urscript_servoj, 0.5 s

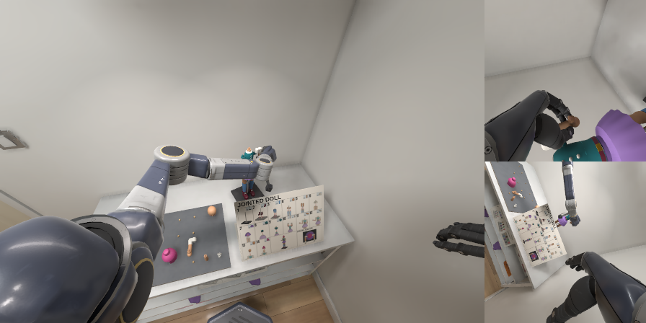R joints 91 65 -45 114 98 -101 -49, 359 -364 494, 30 -17 -94, 51 86 0, 96, tips 15 -12 123, 21 106 124, 4 106 125, -13 107 122, -28 104 102. L joints 22 76 -106 67 7 -53 29, 717 165 317, 56 65 -52, -77 64 -2, 11, tips 15 -33 124, 23 -59 125, 6 -59 126, -10 -43 56, -22 -42 51. Torso joints 722. Base. Camera 111 28 850, 69 27 -68, 36 -93 0
servoj([1.5910, 1.1389, -0.7795, 1.9863, 1.7053, -1.7588, -0.8600]) # right
rq_move(0) # right
set_thumb([0.015, -0.012, 0.123]) # right
set_index([0.021, 0.106, 0.124]) # right
set_middle([0.004, 0.106, 0.125]) # right
set_ring([-0.013, 0.107, 0.122]) # right
set_little([-0.028, 0.104, 0.102]) # right
servoj([0.3790, 1.3238, -1.8474, 1.1697, 0.1302, -0.9215, 0.5004]) # left
rq_move(225) # left
set_thumb([0.015, -0.033, 0.124]) # left
set_index([0.023, -0.059, 0.125]) # left
set_middle([0.006, -0.059, 0.126]) # left
set_ring([-0.010, -0.043, 0.056]) # left
set_little([-0.022, -0.042, 0.051]) # left
set_torso([0.722])
set_base([0.000, 0.000, 0.0000])

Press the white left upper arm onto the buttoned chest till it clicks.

servoj([1.5912, 1.1396, -0.7786, 1.9859, 1.7067, -1.7593, -0.8598]) # right
servoj([0.3904, 1.3271, -1.8441, 1.1239, 0.1398, -0.8652, 0.4827]) # left
rq_move(255) # left
set_thumb([0.016, -0.042, 0.121]) # left
set_index([0.023, -0.054, 0.123]) # left
set_middle([0.006, -0.054, 0.124]) # left
set_ring([-0.010, -0.042, 0.056]) # left
set_little([-0.022, -0.041, 0.052]) # left
set_base([0.000, 0.000, -0.0002])
